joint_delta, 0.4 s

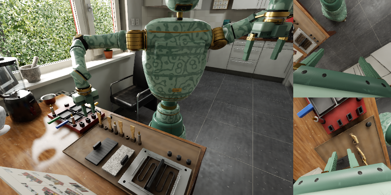R joints 99 105 -115 119 102 -84 2, 273 -502 153, 0 0 -100, -63 78 0, 32. L joints 141 49 -111 110 159 -115 95, 404 232 454, 0 0 -100, 0 100 0, 110. Torso joints 355. Base. Camera 925 -272 595, -87 9 -49, 11 99 0

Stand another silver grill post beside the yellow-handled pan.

R475330495569463517737500 L499500500500498501499500 B500500500
